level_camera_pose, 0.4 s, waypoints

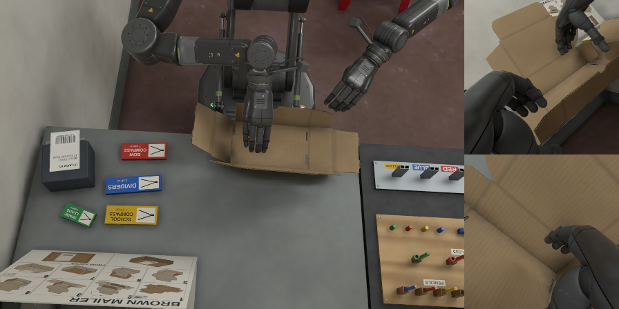R 109 1082 570, -1 100 1, -2 1 -100, 96, tips 15 -22 117, 21 112 120, 4 113 121, -12 113 118, -28 108 100. L 313 1088 674, -46 85 -25, 41 45 79, 51, tips 15 -13 124, 21 -78 125, 4 -80 126, -12 -81 122, -28 -80 109. Base. Camera 1920, 3 91 41, 100 -3 0
R527770392499600501498501400096t500500500i500500500m500500500r500500500l500500500 L578772419454585475541545579051t500500500i500500500m500500500r500500500l500500500 B500500500

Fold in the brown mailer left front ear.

R527787391500600501499501400095t500511506i500484504m500482503r500480503l501486508 L579781422448574458524560576040t501489499i500506500m500506499r500504500l500502500
